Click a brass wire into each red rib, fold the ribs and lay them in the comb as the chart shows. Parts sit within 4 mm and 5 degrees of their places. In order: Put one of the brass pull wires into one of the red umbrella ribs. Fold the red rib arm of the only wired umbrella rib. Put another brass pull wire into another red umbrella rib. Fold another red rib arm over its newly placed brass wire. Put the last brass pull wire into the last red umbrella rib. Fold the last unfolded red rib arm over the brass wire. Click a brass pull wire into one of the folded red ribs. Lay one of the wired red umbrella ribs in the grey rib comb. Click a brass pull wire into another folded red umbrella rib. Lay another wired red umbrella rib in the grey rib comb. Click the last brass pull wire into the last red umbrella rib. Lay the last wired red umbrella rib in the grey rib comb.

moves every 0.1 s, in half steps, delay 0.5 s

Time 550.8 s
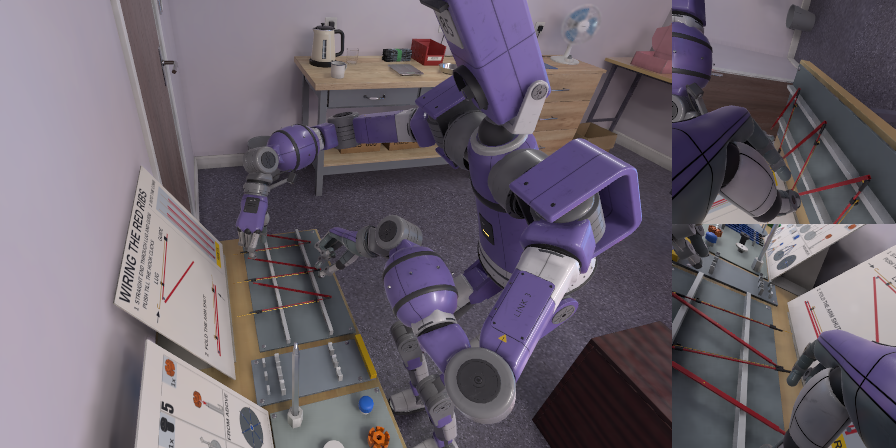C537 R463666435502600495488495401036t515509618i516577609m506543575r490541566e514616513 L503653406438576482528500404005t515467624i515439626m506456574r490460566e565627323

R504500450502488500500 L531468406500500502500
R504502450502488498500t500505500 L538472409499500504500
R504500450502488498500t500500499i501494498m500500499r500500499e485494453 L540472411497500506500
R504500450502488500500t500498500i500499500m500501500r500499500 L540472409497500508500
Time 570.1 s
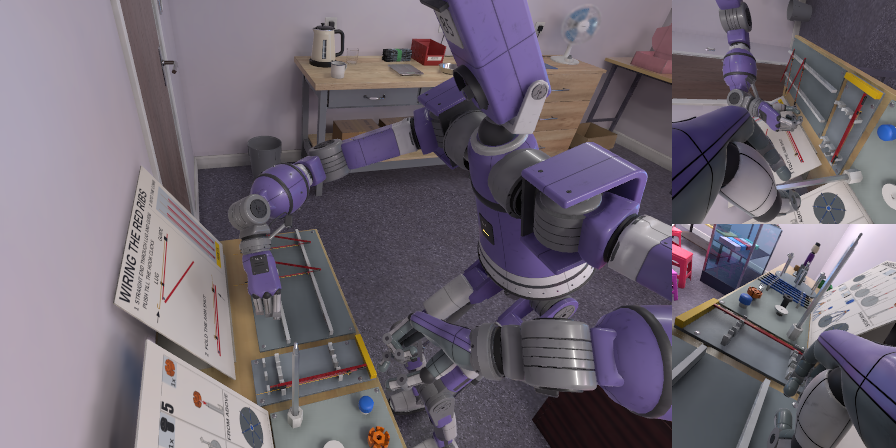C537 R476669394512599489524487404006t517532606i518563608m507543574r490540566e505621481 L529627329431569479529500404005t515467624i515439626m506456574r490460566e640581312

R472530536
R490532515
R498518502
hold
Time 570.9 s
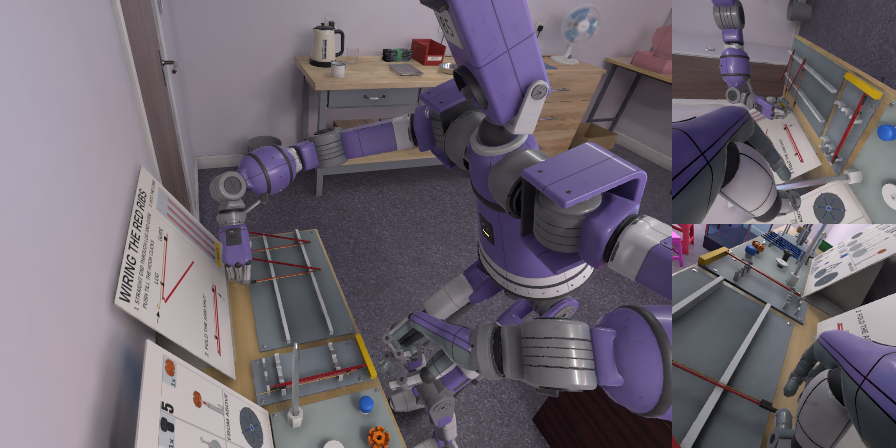C537 R459673418507600501520499402006t517532606i518563608m507543574r490540566e504617485 L529627329431569479529500404005t515467624i515439626m506456574r490460566e640581312

R500518498
R500514498
R500508498
hold
hold
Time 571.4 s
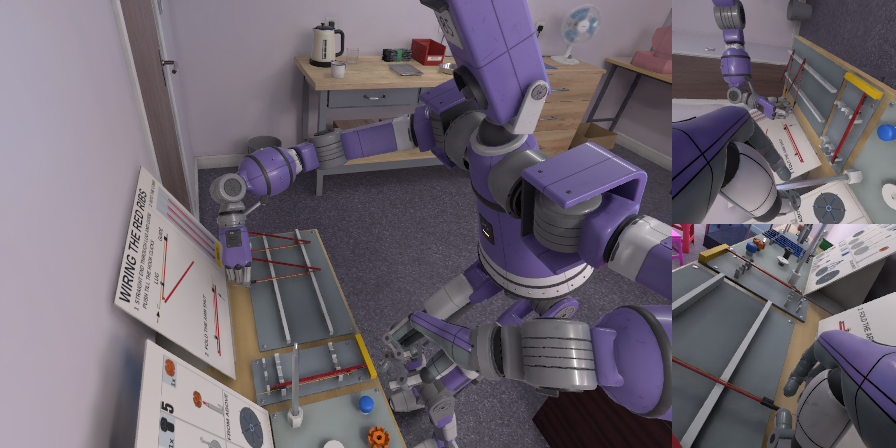C537 R459675418507600501520500402006t517532606i518563608m507543574r490540566e504618485 L529627329431569479529500404005t515467624i515439626m506456574r490460566e640581312

hold
Rt501504500i501495500
hold
Ri500495500
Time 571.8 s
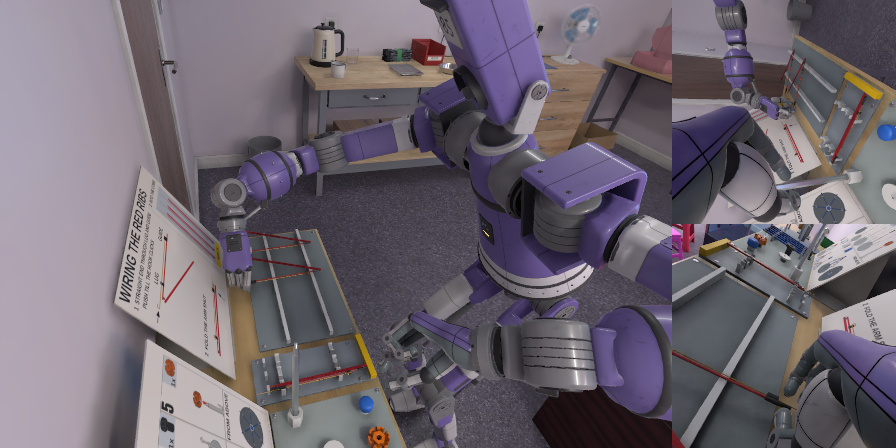C537 R459677417507600501520500402006t517532606i518563608m507543574r490540566e504619484 L529627329431569479529500404005t515467624i515439626m506456574r490460566e640581312

Rt500502500i500495500
Ri501495500
Rt500502501i501495500
Rt500502500i501496499
Rt500503500i500498500
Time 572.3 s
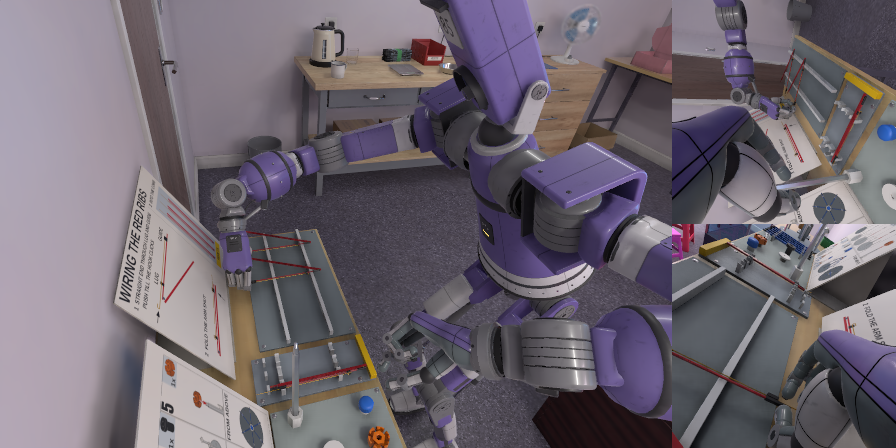C537 R459677417507600501520500402000t518535606i518558608m507543574r490540566e504619484 L529627329431569479529500404005t515467624i515439626m506456574r490460566e640581312

Rt500500499
Rt500502498i500497498m500500498r500500499
Rm500500497r500500497
Rt500503499i501496498m500500497
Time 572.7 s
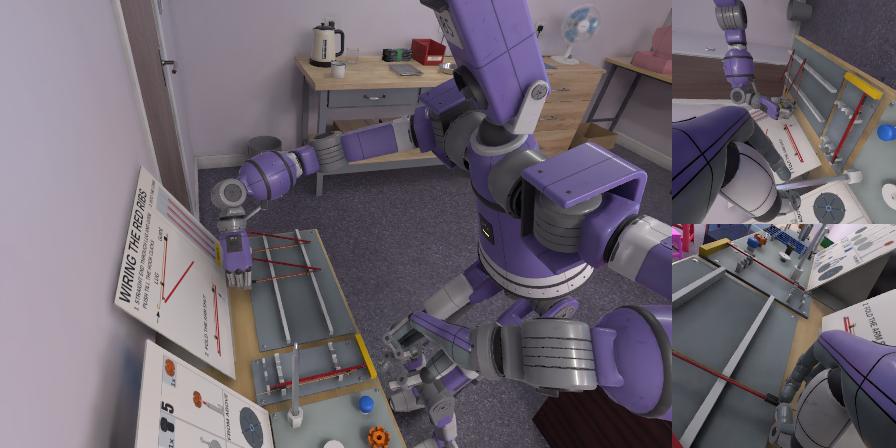C537 R459677417507600501520500402000t518537607i519552608m507543574r490540566e504619484 L529627329431569479529500404005t515467624i515439626m506456574r490460566e640581312

Rm500500497r500500497
R500500500499500504500m500500497r500500497
R500498500498500512500m500500497
R502498502495500517500
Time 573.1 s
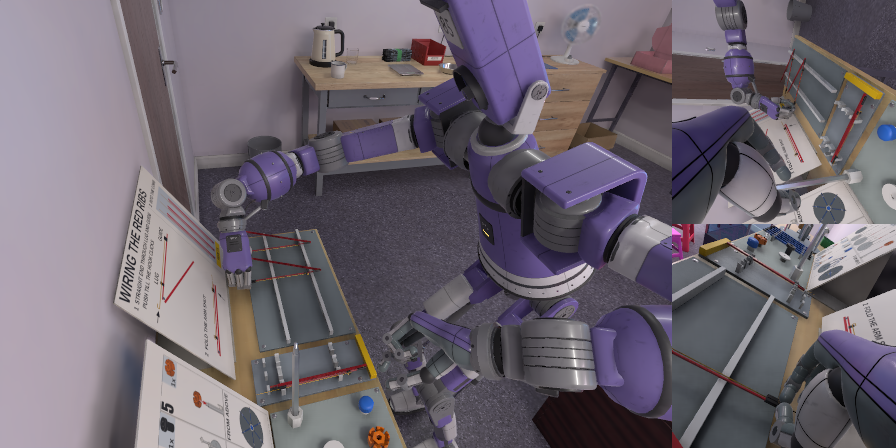C537 R459677417507600501520500402000t518537606i519552608m507543573r490540565e504619484 L529627329431569479529500404005t515467624i515439626m506456574r490460566e640581312

R506498503493500517500t500504498m500501498r500501498
R508498503496500514500
R510498502497500508500
R508500501
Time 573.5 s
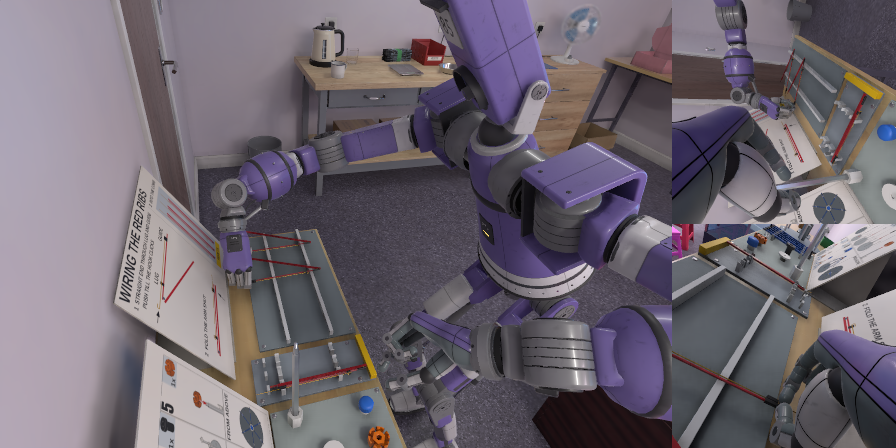C537 R459677417503600501520500402000t518537607i520551608m507543569r490540561e504619486 L529627329431569479529500404005t515467624i515439626m506456574r490460566e640581312

R508500503
R510500504
R512502504
R514502502
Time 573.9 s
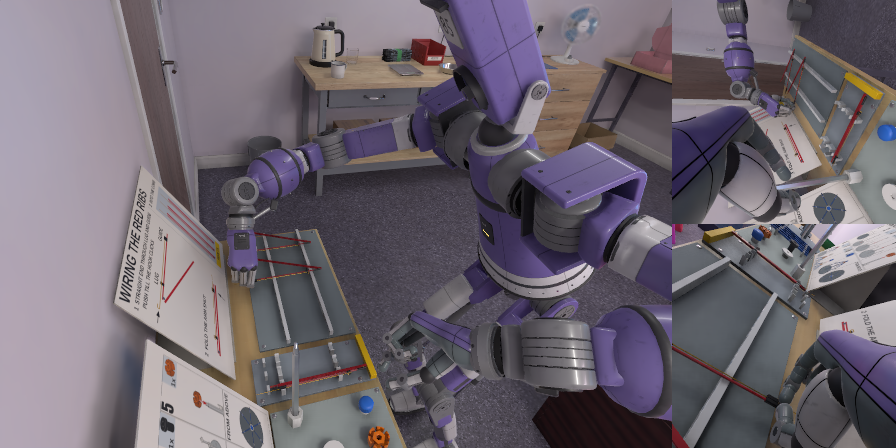C537 R460676417493600497520499402000t517537607i520551608m507544567r490541559e506620493 L529627329431569479529500404005t515467624i515439626m506456574r490460566e640581312

hold
hold
Rm500500499
hold
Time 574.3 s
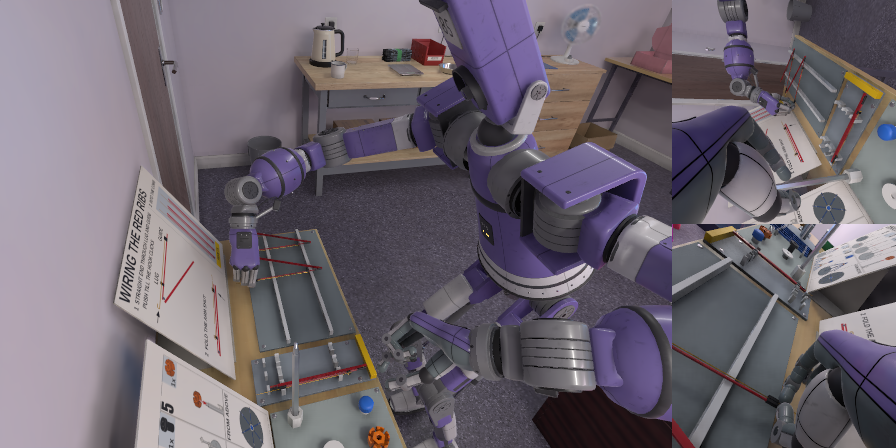C537 R460676418493600497520498402000t517538606i519552609m507544567r490541559e507620494 L529627329431569479529500404005t515467624i515439626m506456574r490460566e640581312

hold
R504504501t500498500i500498497m500500501
R500504498t499490503i498509499m500499504r500500503
Rt497482503i497520500m499499506r500499506
R498500500t497480502i497523500m499501504
Rt499486500i498516499m500501503r500499504
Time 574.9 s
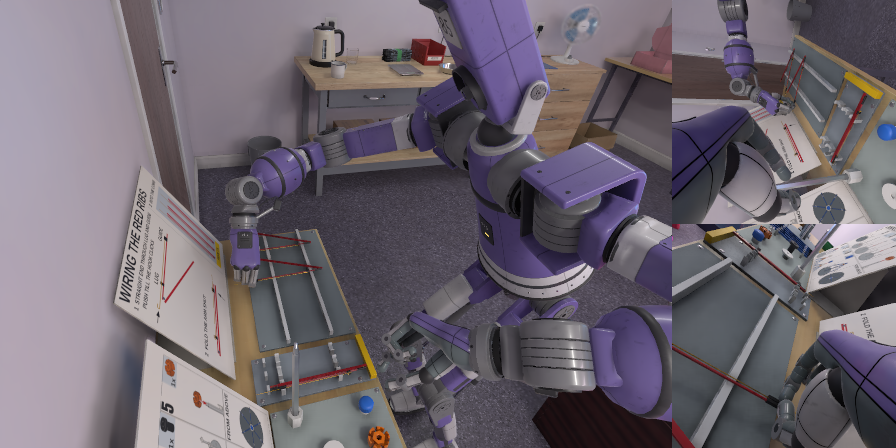C537 R460676418493600497520498402000t517540605i519552609m507544566r490541559e507620494 L529627329431570479529500404005t515467624i515439626m506456574r490460566e640581312

R498498500t500493499i499508499m500500503
R500492500t501497499
R502484500
R510478504
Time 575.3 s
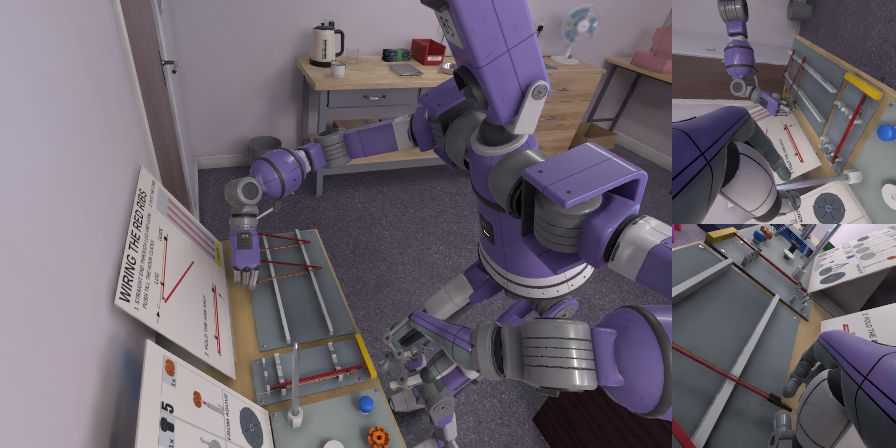C537 R460677418493600497520498402018t515523608i517570608m506544571r490540564e507620493 L529627329431569479529500404005t515467624i515439626m506456574r490460566e640581312

R521474509502502498500
R543480521503506496500e511486548
R564490530501510494500e522488566
R575496536501510494500
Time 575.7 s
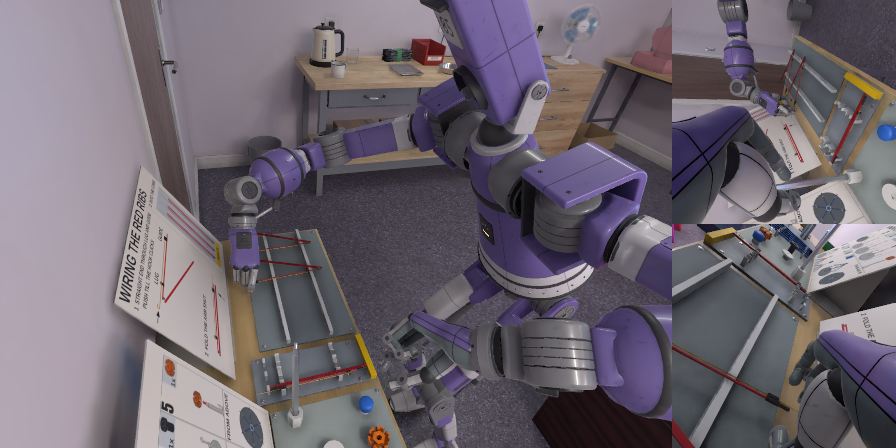C537 R460675417493600497520498402029t516516607i516578608m506544574r490540566e507620494 L529627329431569479529500404005t515467624i515439626m506456574r490460566e640581312

R579496537501510494500
R574500534501510494500
R566500531501510494500
R547510522501506494500
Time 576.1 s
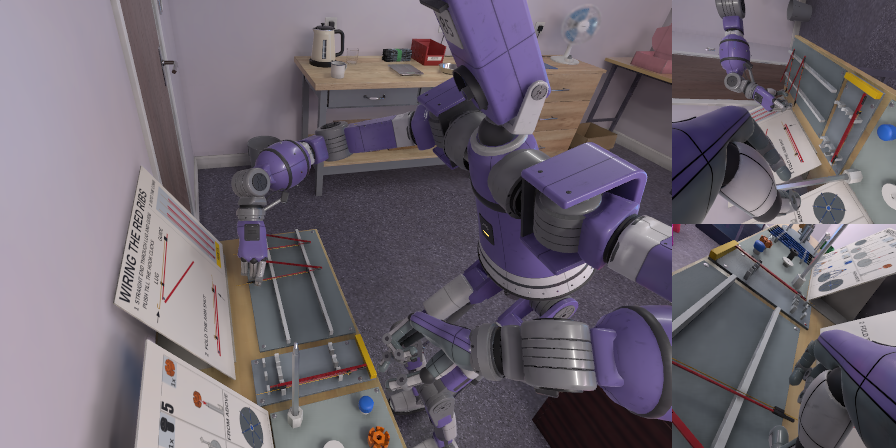C537 R468671421495600498516499401030t516516607i516578607m506543574r490540566e509617503 L529627329431569479529500404005t515467624i515439626m506456574r490460566e640581312

R528518513501504496500
R514516504
hold
hold
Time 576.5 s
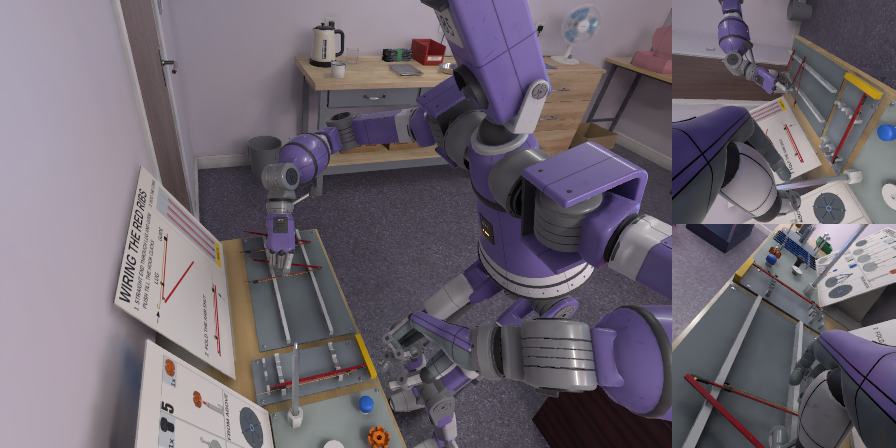C537 R484671428498600499509500400030t516516607i516578607m506543574r490540566e516616516 L529627329431569479529500404005t515467624i515439626m506456574r490460566e640581312

hold
R498510502500496500500
R497520504500492500500
R497522504500492500500
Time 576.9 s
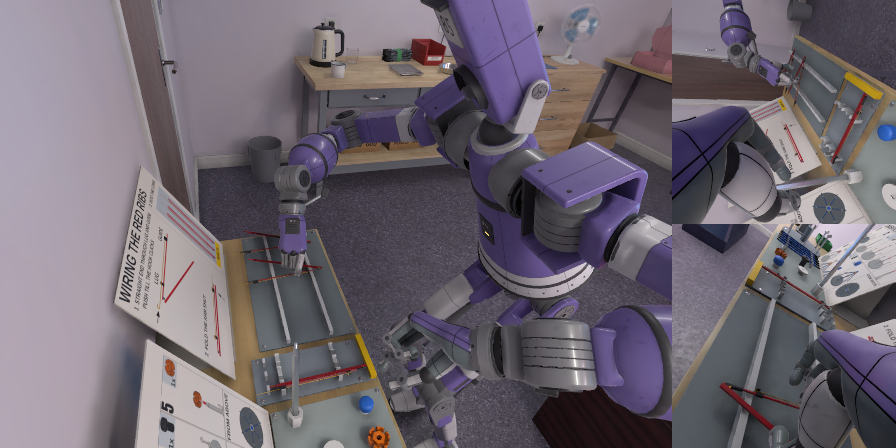C537 R488673430500600500507500400030t516516607i516578607m506543574r490540566e518617518 L529627329431569479529500404005t515467624i515439626m506456574r490460566e640581312

R497518504500494500500
hold
hold
hold
Rt500502500i500497500
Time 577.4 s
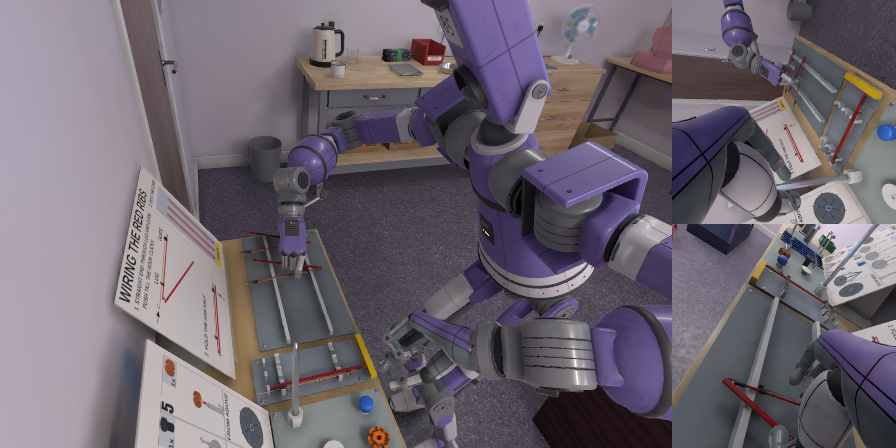C537 R488676430500600500510500401030t516516607i516578607m506543574r490540566e518618518 L529627329431569479529500404005t515467624i515439626m506456574r490460566e640581312

Rt501508500i501492500
Rt502512499i502488500
Rt502511499i502488500
Rt501507500i500495500
R500502500i500496500
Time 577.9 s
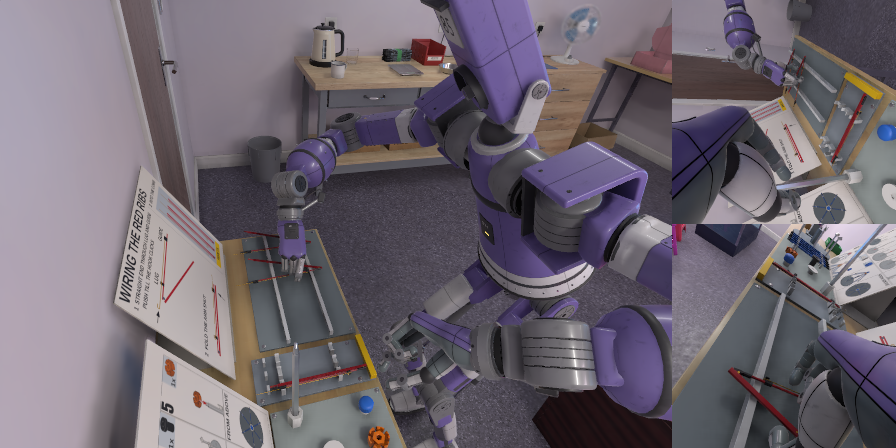C537 R488677431500600500512500401029t516516607i516578607m506543574r490540566e518618517 L529627329431569479529500404005t515467624i515439626m506456574r490460566e640581312

Rt500503500
Rt500498499i501494498m500500499r500500499
Rt500498500i500498500m501500500r500501500
Rt500500499i500498499m500501500
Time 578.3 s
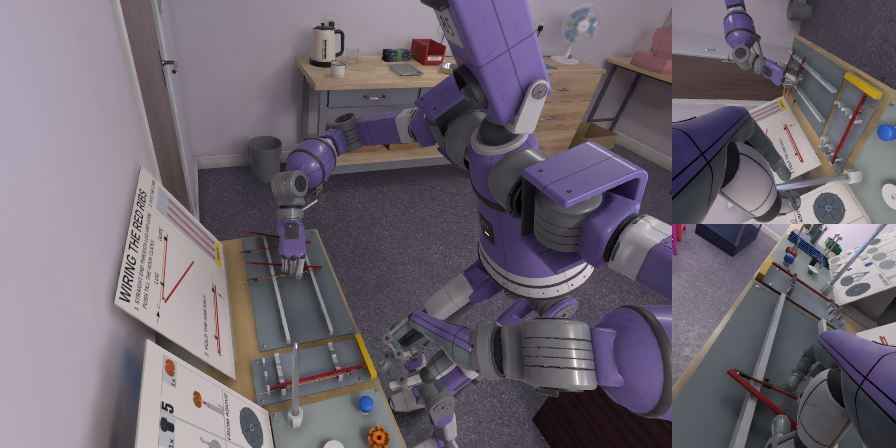C537 R488677431500600500512500401011t517528606i518565608m506543574r490540566e518618517 L529627329431569479529500404005t515467624i515439626m506456574r490460566e640581312

Rt501509497i501493497m500500498r500500499
Rt500501500i500501500m499500500r500500501
R498500500t500500501m500500501
R496500499i499505502r500500501
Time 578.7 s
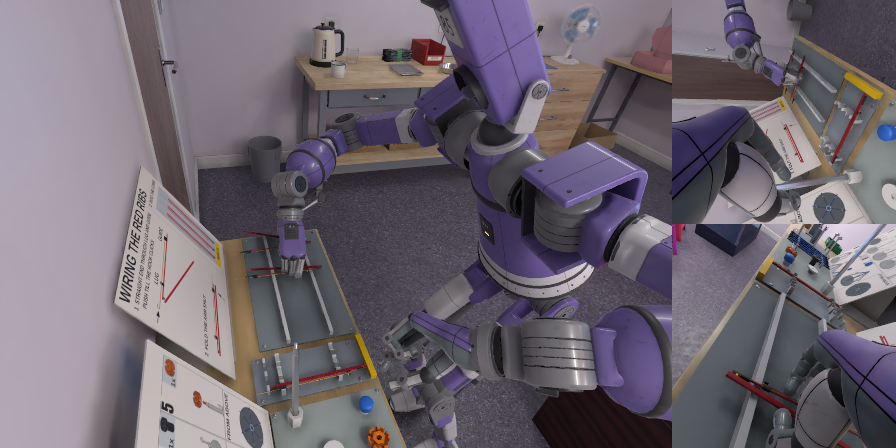C537 R488678431500600500512500401007t518530606i518561607m506543574r490540565e518618517 L529627329431569479529500404005t515467624i515439626m506456574r490460566e640581312

R492498499
R488498498i500500501
R482500497
R480500497
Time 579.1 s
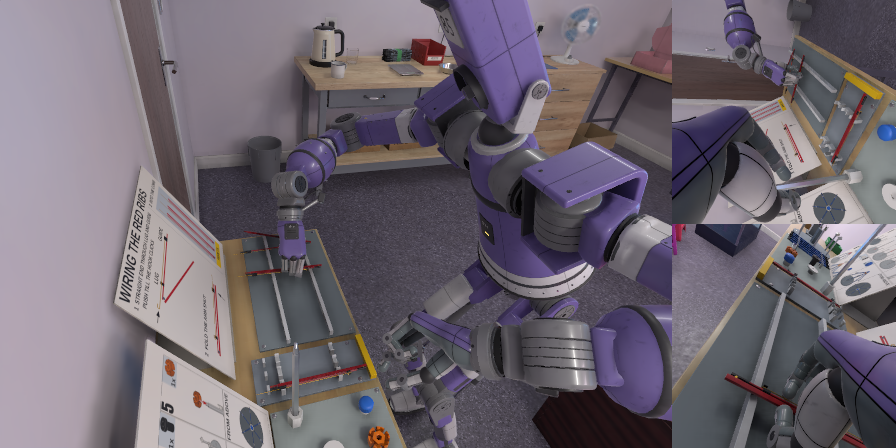C537 R488678431500600500512500401003t518533605i518559606m506543573r490540566e518619517 L529627329431569479529500404005t515467624i515439626m506456574r490460566e640581312

R478500497
R478500499e490496488
R478500499e488494488
R480500497
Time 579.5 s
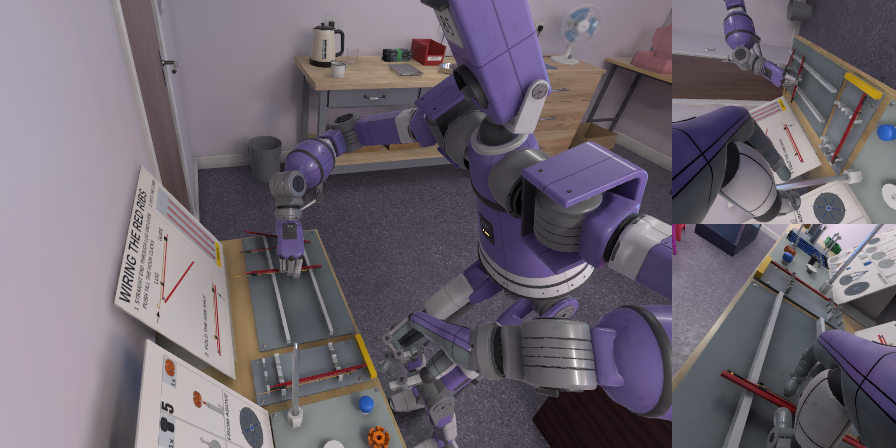C537 R486678430500600500512500401006t518532606i518562608m506544574r490540566e517619516 L529627329431569479529500404005t515467624i515439626m506456574r490460566e640581312

R482500497
hold
R496500499
hold
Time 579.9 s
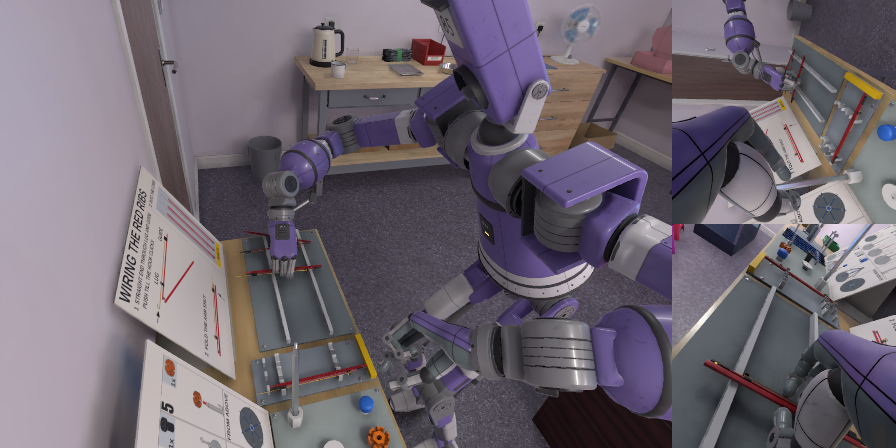C537 R481678430500600500512500401006t518532606i518562608m506544574r490540566e515618514 L529627329431569479529500404005t515467624i515439626m506456574r490460566e640581312

hold
R500500500500490500500t500503500i500497499
R500500498500482500500t500505500i501495499
R500500498500486500500i501495500
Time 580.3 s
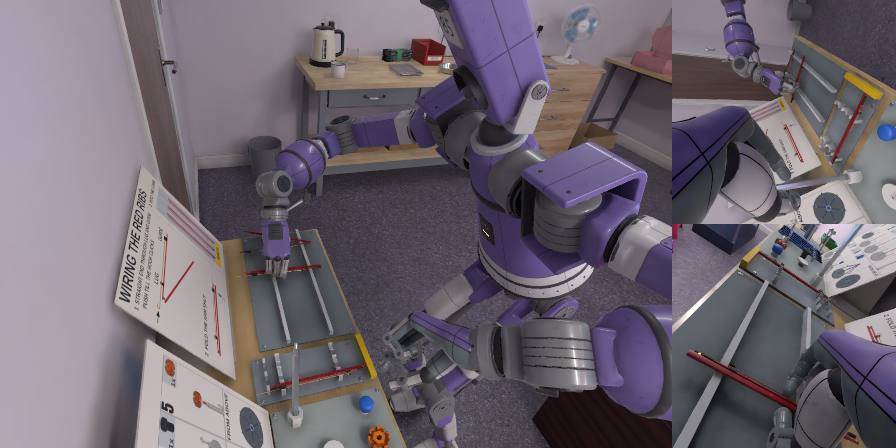C537 R478678430500600500512500401006t518532606i518562608m506544574r490540566e514618512 L529627329431569479529500404005t515467624i515439626m506456574r490460566e640581312

Ri500495500
Rt500498499i500499499r500500499
Rt500499499m500500497r500500497
Rt500501499i500498499
Rm500500497r500500497
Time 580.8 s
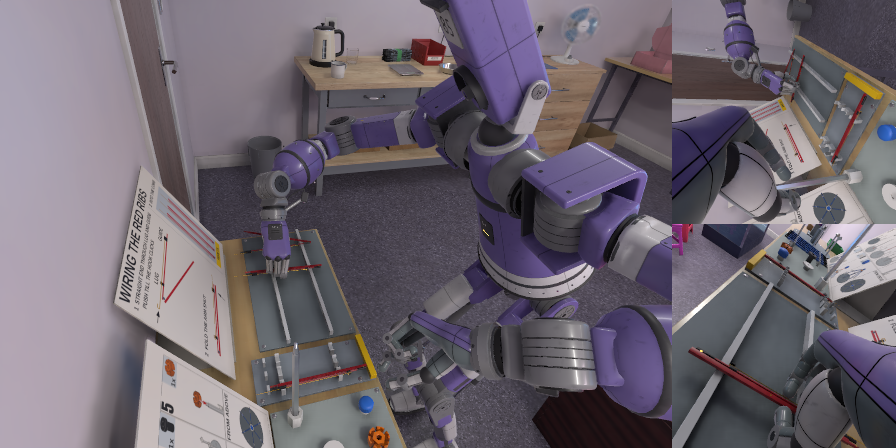C537 R478678429500600500520500402001t518535606i519559608m506544574r490540566e514619511 L529627329431569479529500404005t515467624i515439626m506456574r490460566e640581312

Rm500500497r500500497
Rr500501498
Rt500502500m500500498
hold
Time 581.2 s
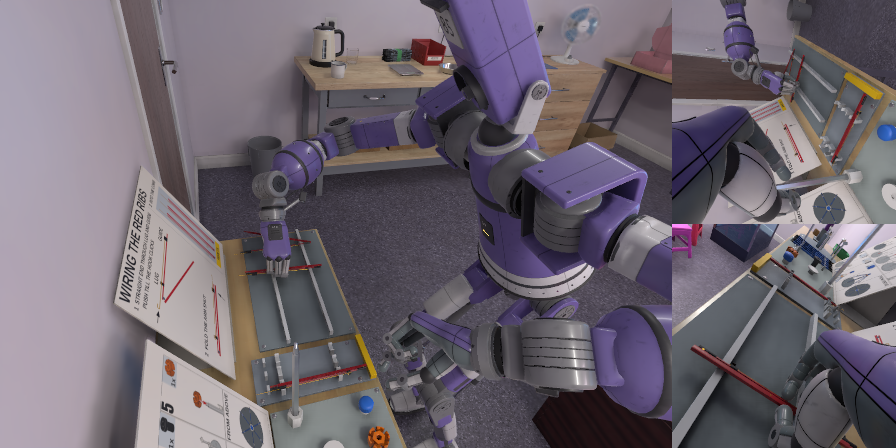C537 R478678429500600500521500402001t518535606i519557607m506544573r490541564e514619510 L529627329431569479529500404005t515467624i515439626m506456574r490460566e640581312

hold
R500498502489498492500
R499494504478498484500
R497488504473498480500
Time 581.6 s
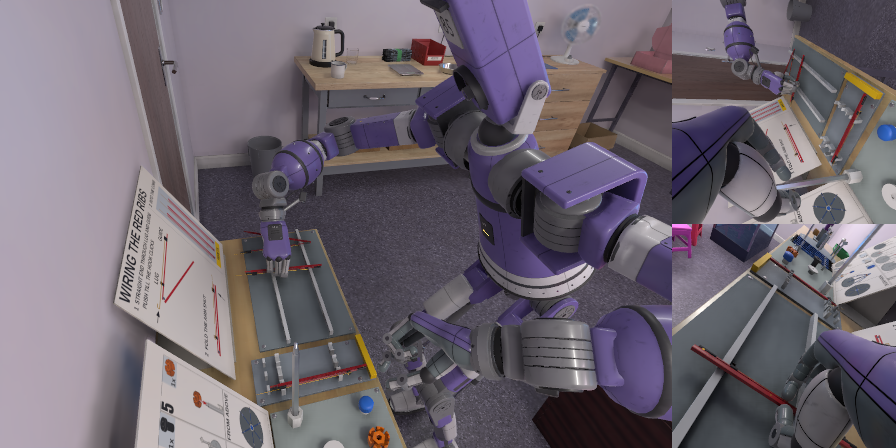C537 R478677429500600500521500402000t517535606i519557608m507544569r490541561e514619510 L529627329431569479529500404005t515467624i515439626m506456574r490460566e640581312

R498482502473498480500i500497498r500500499
R498478500473498480500
R500474498476498482500
R507472481485498490500
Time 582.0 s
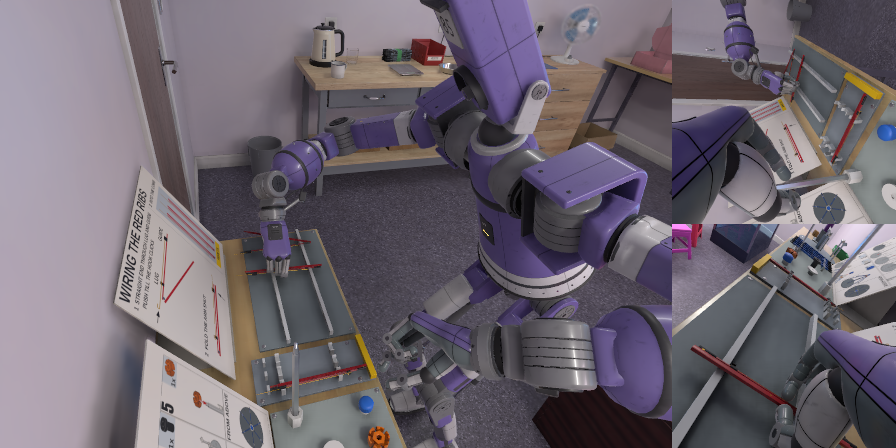C537 R478677429503600495522494403000t517536606i518557608m507544569r490541561e515620511 L529627329431569479529500404005t515467624i515439626m506456574r490460566e640581312

R515474458
R525484429e486500474
R532494410500498500500e482504461
R537500403e481510451
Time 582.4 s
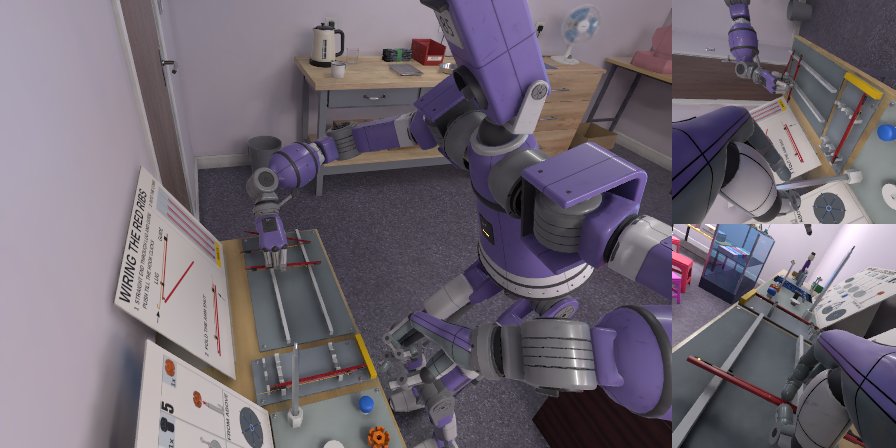C537 R478673429518595476520472406000t517536606i519556608m507544569r490541560e516623510 L529627329431569479529500404005t515467624i515439626m506456574r490460566e640581312

R538502401e482514445
R538502399e483512439
R536502398500498500500e484510435
R536500398e485508429
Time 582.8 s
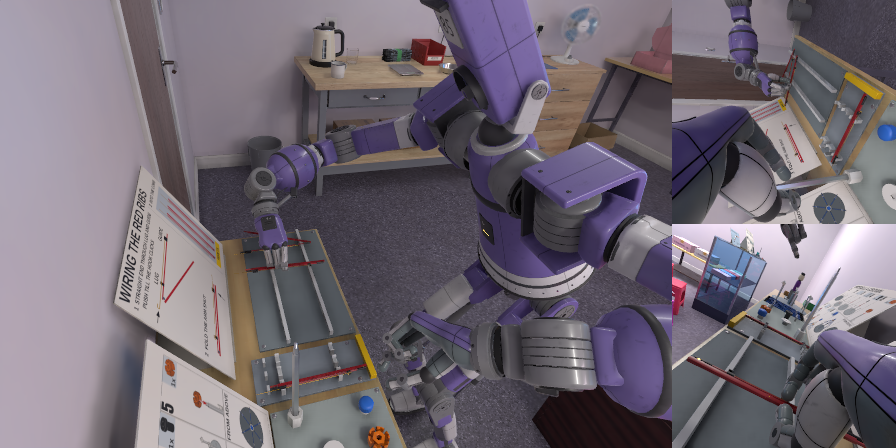C537 R482669418521594472520468408000t517536606i519556608m507544568r490541560e513624505 L529627329431569479529500404005t515467624i515439626m506456574r490460566e640581312

R538502401e489508427
R536500398e494506424
R535502402e496504422
R532502412500498502500e499502427
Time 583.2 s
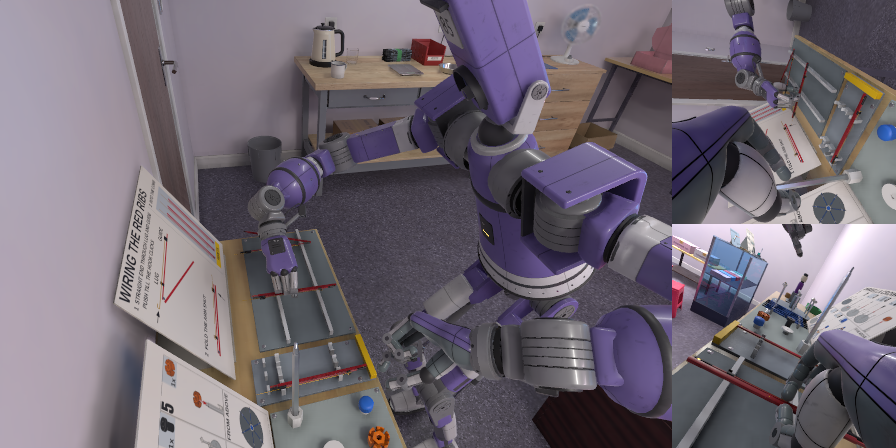C537 R490669397521594472521468408000t517536606i519556608m507544569r490541560e509626492 L529627329431569479529500404005t515467624i515439626m506456574r490460566e640581312

R527506427e504502438
R520516452
R510526477
R503520492
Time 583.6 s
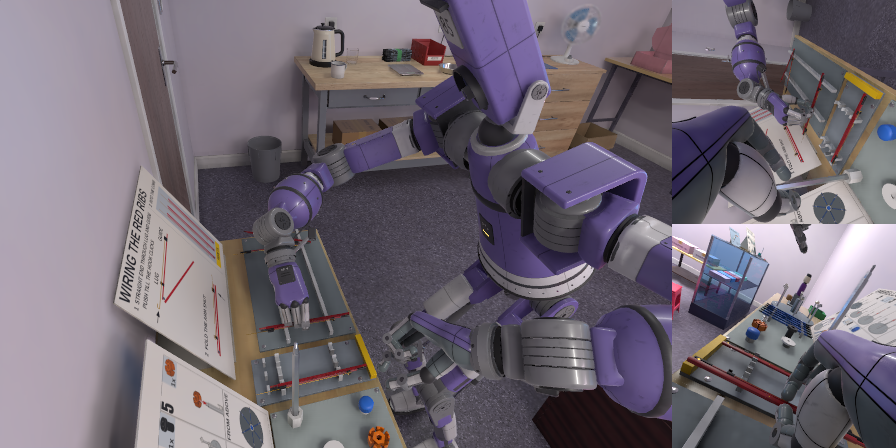C537 R497669376522594473522468408000t517536606i519556608m507544568r490541560e508628476 L529627329431569479529500404005t515467624i515439626m506456574r490460566e640581312

hold
hold
hold
R498504502498500500500
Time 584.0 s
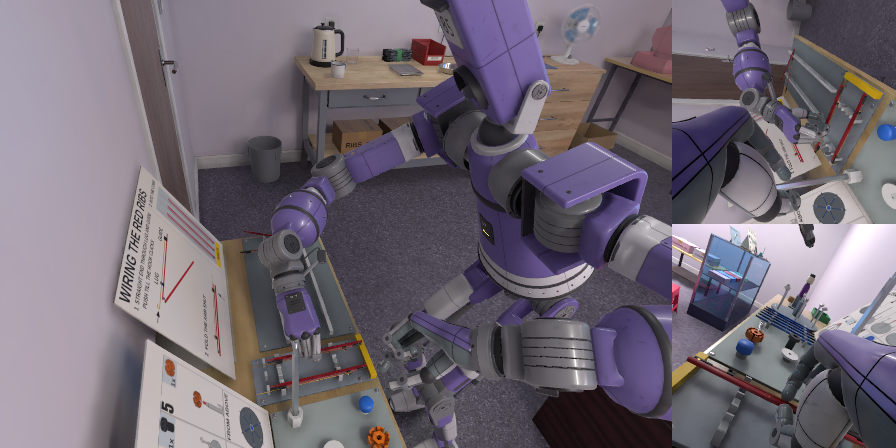C537 R502672363522594473523468408000t517536606i519556608m507544568r490541560e509629466 L529627329431569479529500404005t515467624i515439626m506456574r490460566e640581312

R498510502498498500500
R500514502
R500516500
R500516500
R500512500
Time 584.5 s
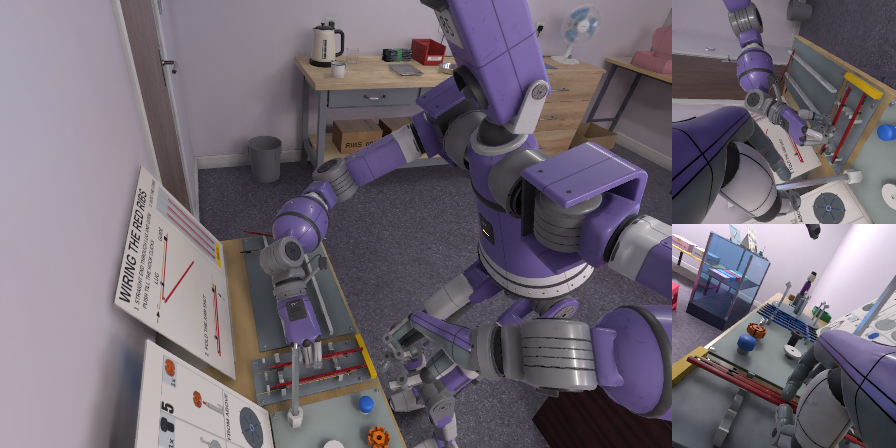C537 R502674362521594473523468408000t517536606i519556608m507544568r490541560e509630466 L529627329431569479529500404005t515467624i515439626m506456574r490460566e640581312

hold
R500502500
hold
hold
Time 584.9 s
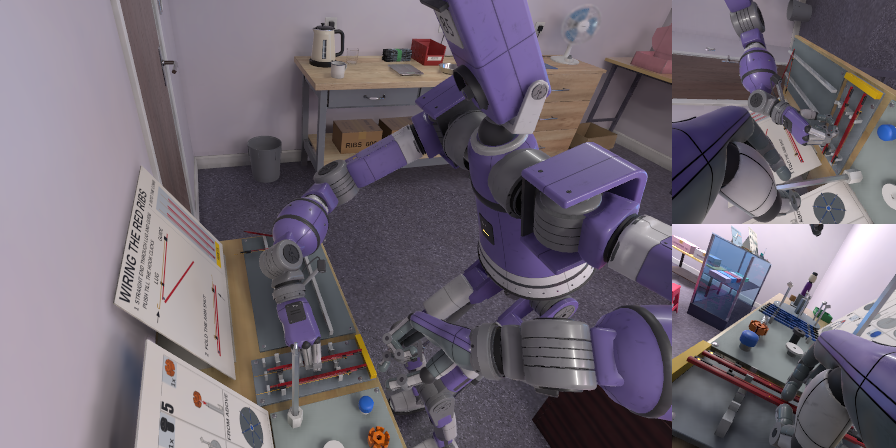C537 R502676363522594472524467409000t517536606i519556608m507544568r490541560e510631465 L529627329431569479529500404005t515467624i515439626m506456574r490460566e640581312

hold
Rt500501500i500499500
Rt500499500i500499500
Ri500501500
Rt500498500i500502500
Rt500498500i500503500
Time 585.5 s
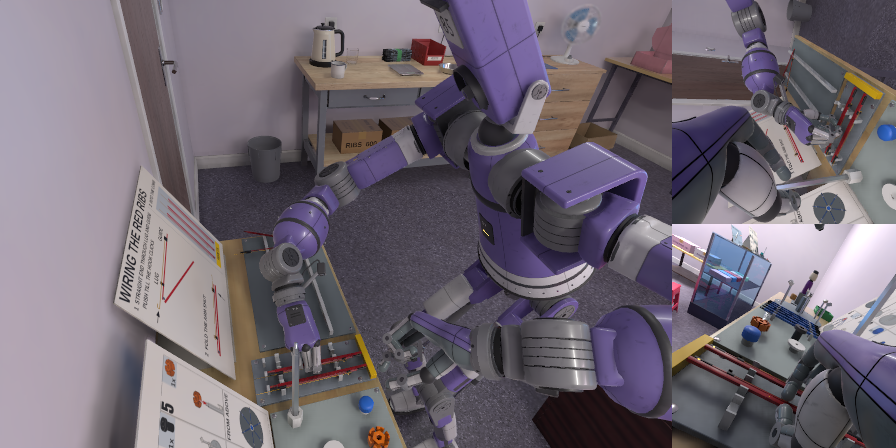C537 R502678363522594472524467409000t517536606i519556608m507544568r490541560e511632465 L529627329431569479529500404005t515467624i515439626m506456574r490460566e640581312

Rt500497500i499503499
Ri499504500m500500502r500499503
Rm500499503r500499504
Rm500499504r500499504
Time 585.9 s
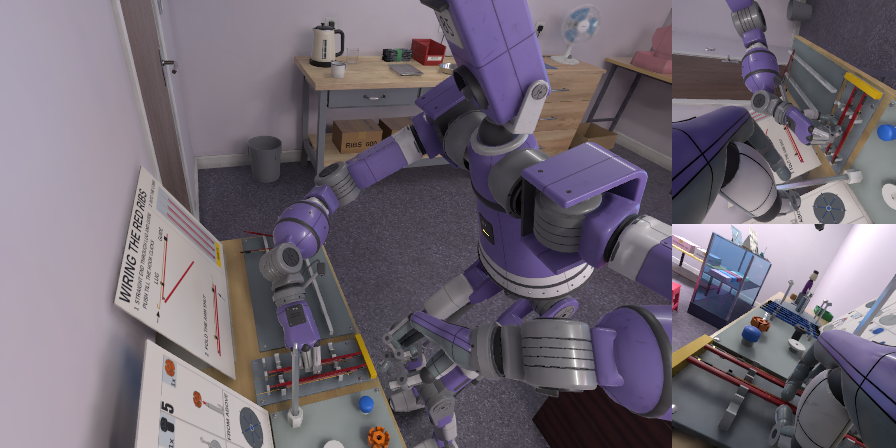C537 R502678363522594472524467409001t517535606i519557608m507544569r490541560e511632465 L529627329431569479529500404005t515467624i515439626m506456574r490460566e640581312

Rm500500502r500500503
Rm500500502
Rm500501502
R500498500
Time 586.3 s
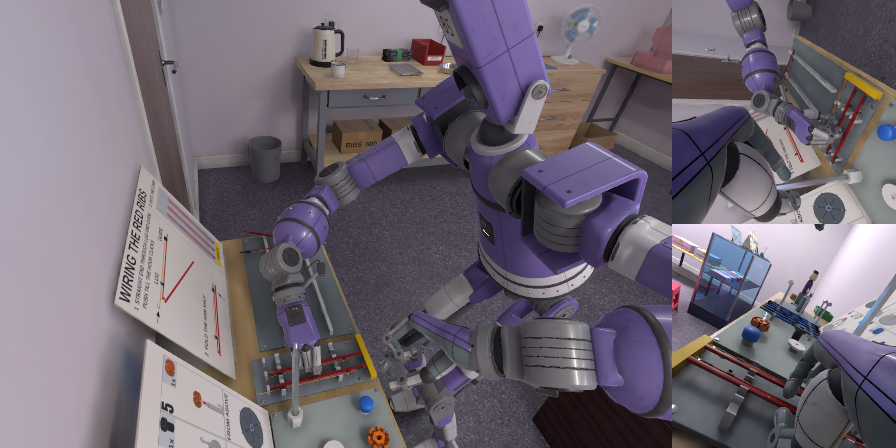C537 R502678363522594472524467409006t517532606i518562608m507544570r490540563e511632465 L529627329431569479529500404005t515467624i515439626m506456574r490460566e640581312

R500496500
R500490500
R500484500
R497474504
R495464509
R481464529504500501500
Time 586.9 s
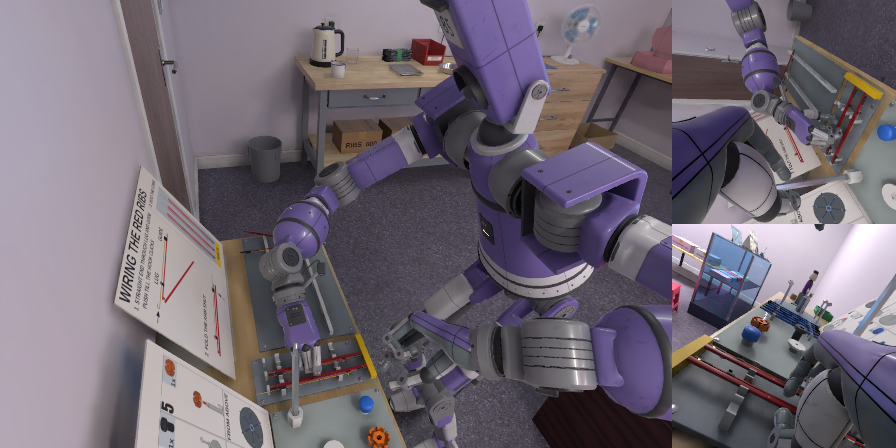C537 R502677363522594472524467409006t517532606i518562608m507544574r490540566e510632465 L529627329431569479529500404005t515467624i515439626m506456574r490460566e640581312

R465478555508502501500e483474542
R450490575508502503500e485476554
R447498583508502503500e489482555
R447498581510500504500
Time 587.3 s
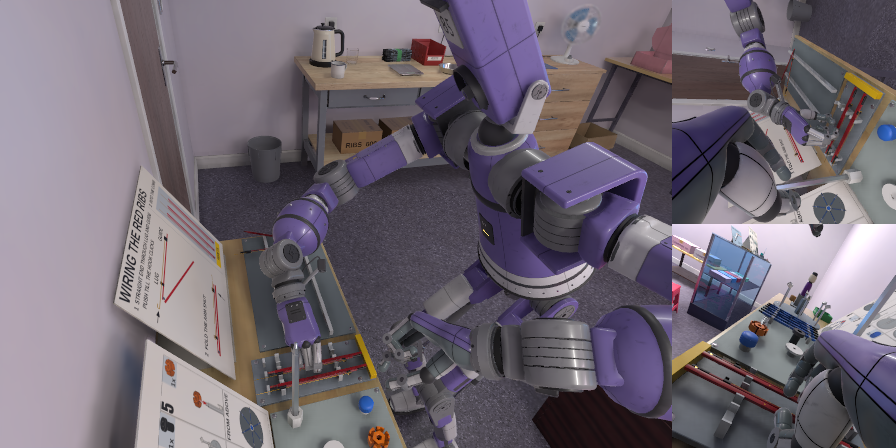C537 R502673363522594472524467409006t517532606i518562608m507544574r490540566e509630467 L529627329431569479529500404005t515467624i515439626m506456574r490460566e640581312

R447498583509500505500
R447498583509502505500
R446500587510502504500
R444498586512502504500e496476540
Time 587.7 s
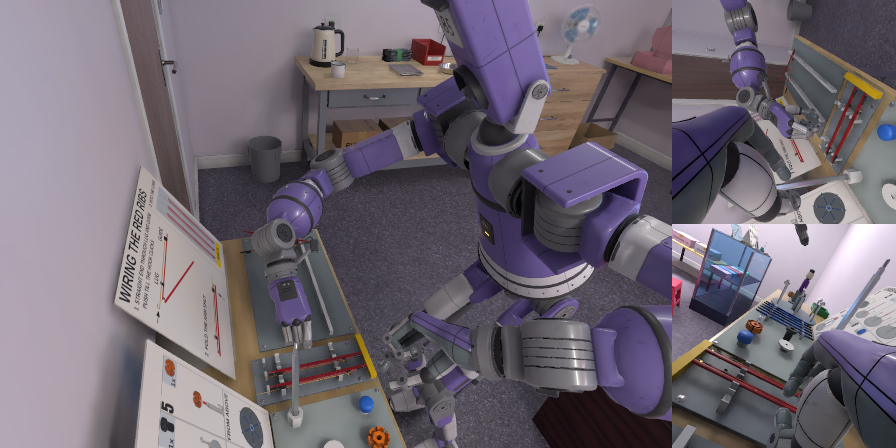C537 R494669375520595476523472407006t517532606i518562608m507544574r490540566e506625477 L529627329431569479529500404005t515467624i515439626m506456574r490460566e640581312

R447498583512502504500e496476536
R444498584509502505500e497478532
R447498583509500505500
R445498582510502504500
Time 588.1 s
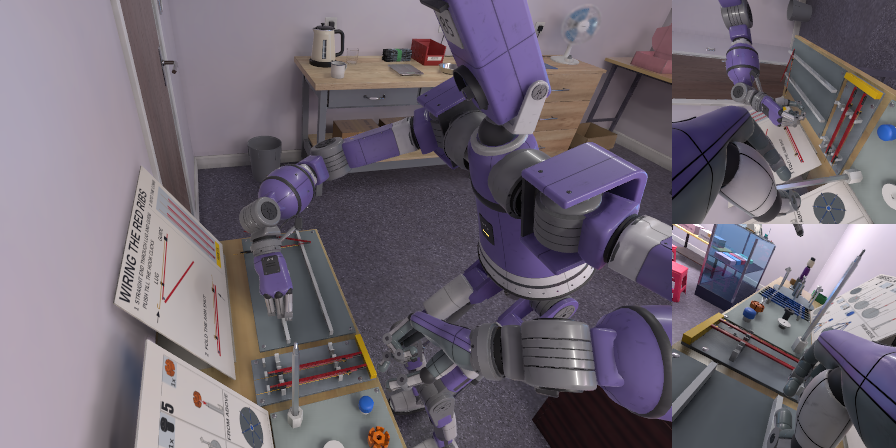C537 R483669393516597482523479405006t517532606i518562608m507544574r490540566e506622487 L529627329431569479529500404005t515467624i515439626m506456574r490460566e640581312

R447500583510502504500
R447500583509502505500
R446498585511502506500
R449500581512502504500e493478505
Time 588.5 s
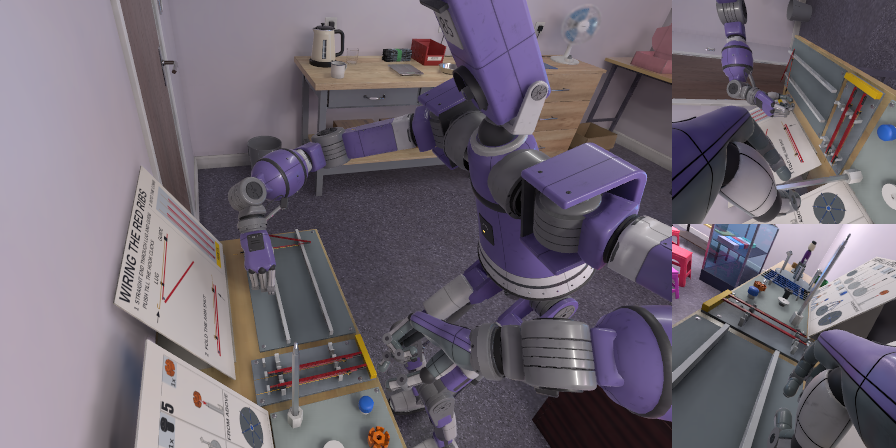C537 R472669411513599489522486404006t517532606i518562608m507544574r490540566e506618494 L529627329431569479529500404005t515467624i515439626m506456574r490460566e640581312

R450502577510502504500e492478499
R460514561508500503500
R476530535506500503500
R492532513
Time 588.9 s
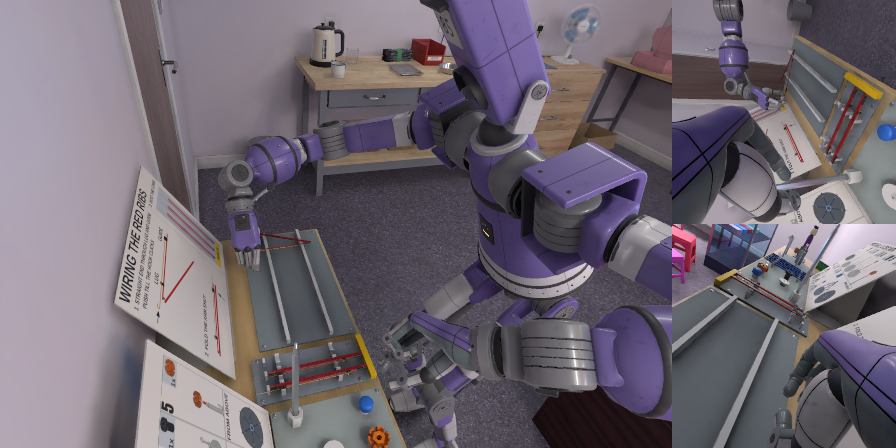C537 R460668429509599495521493403006t517532606i518562608m507544574r490540566e506615497 L529627329431569479529500404005t515467624i515439626m506456574r490460566e640581312

R498518502
R500504500
hold
hold
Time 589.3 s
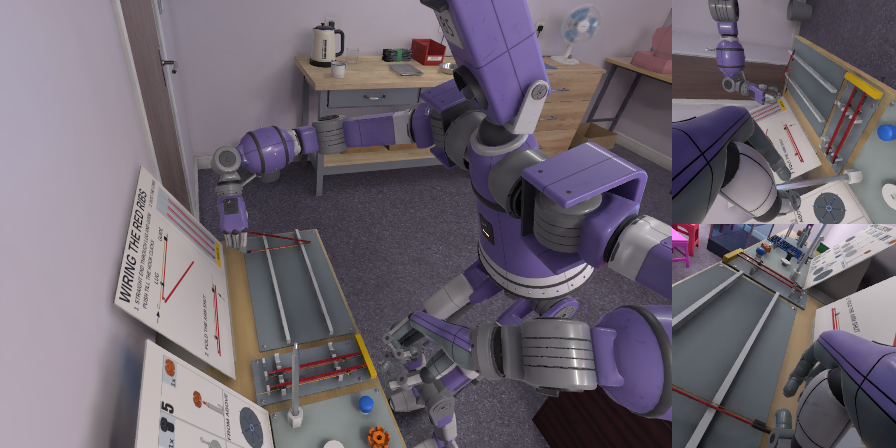C537 R451670443507600500521499402006t517532606i518562608m507544574r490540566e505613496 L529627329431569479529500404005t515467624i515439626m506456574r490460566e640581312

hold
R498508500
R498514500
R500518500
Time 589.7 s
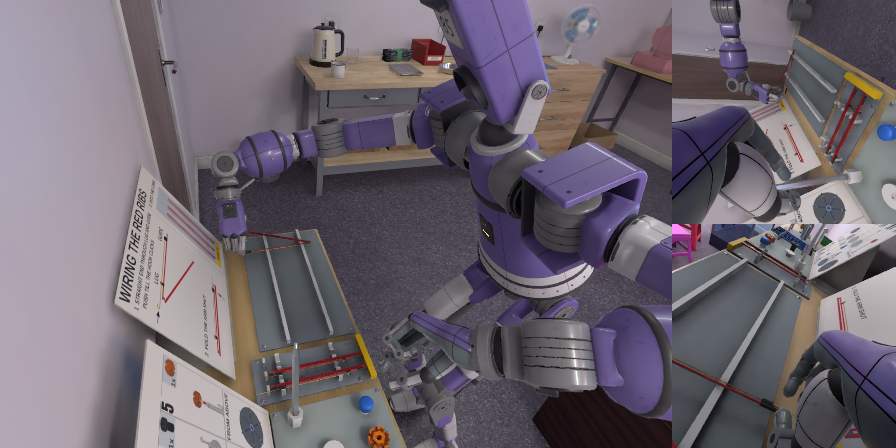C537 R451674444507600501521500402006t517532606i518562608m507544574r490540566e505614495 L529627329431569479529500404005t515467624i515439626m506456574r490460566e640581312

R500514498
R500510498
hold
hold
hold
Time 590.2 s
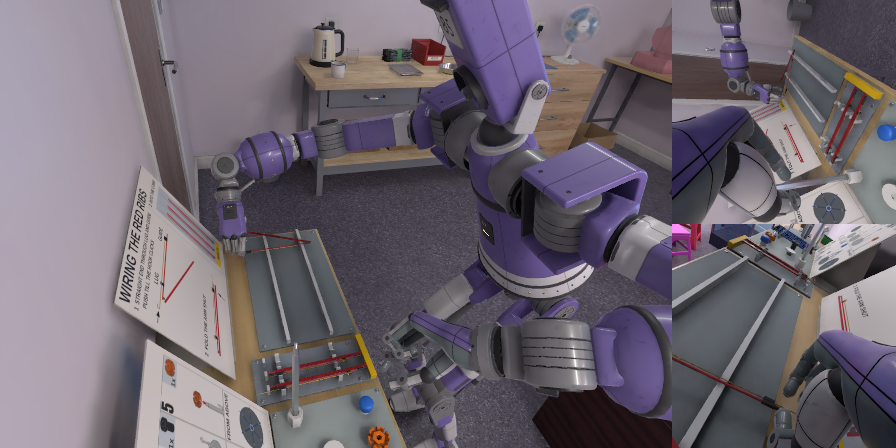C537 R451675444507600501520500402006t517532606i518562608m507544574r490540566e505615494 L529627329431569479529500404005t515467624i515439626m506456574r490460566e640581312

Rt500505500i500495500
hold
Ri501495499
Ri501494499
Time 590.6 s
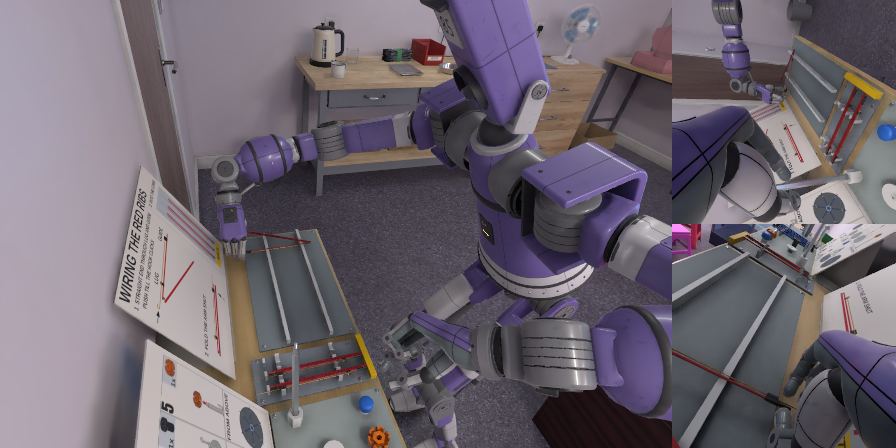C537 R451677444507600501520500402006t517532606i518562608m507544574r490540566e505615494 L529627329431569479529500404005t515467624i515439626m506456574r490460566e640581312

hold
Rt500501500i500496500
Rt500502500i500497500
Rt500503500
Rt500499500i500499500
